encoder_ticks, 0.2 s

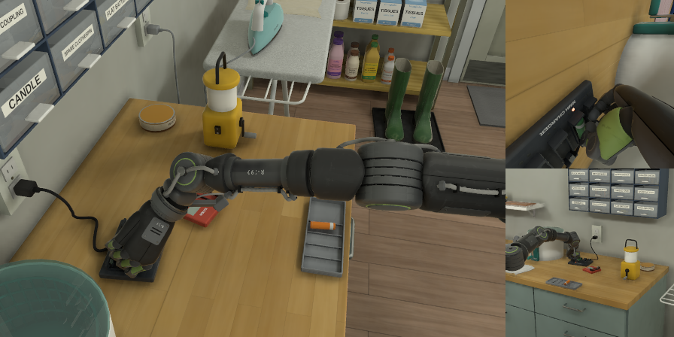R joints 104 -3 -40 41 -96 45 37, 727 -238 29, 63 -40 -67, 27 92 -30, 0, tips 18 41 97, 22 61 97, 7 50 70, -12 46 63, -26 44 58. Torso joints 735. Camera 543 322 704, -5 -76 -65, -100 6 1
3235,2014,1593,2518,954,2563,2471,0,18,41,97,22,61,97,7,50,70,-12,46,63,-26,44,58,735

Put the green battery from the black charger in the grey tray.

3242,2029,1611,2525,973,2571,2450,9,18,32,98,21,66,97,7,50,70,-12,46,64,-26,44,58,735
